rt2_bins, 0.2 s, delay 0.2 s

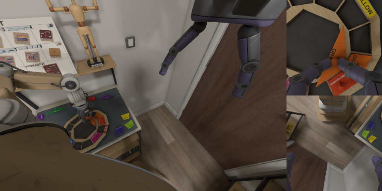R 282 24 531, 0 0 -100, 0 100 0, 126, tips 0 -74 146, 0 74 147. L 204 527 71, -5 13 -99, 93 38 0, 7, tips 0 13 145, 0 -11 146. Base. Camera 84 43 650, 61 33 -72, 48 -88 0

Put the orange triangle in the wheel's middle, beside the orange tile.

0 128 128 128 128 128 128 0 128 128 128 128 128 128 128 128 127 128 128 128 255 128 128 128 128 128 128 128 128 128
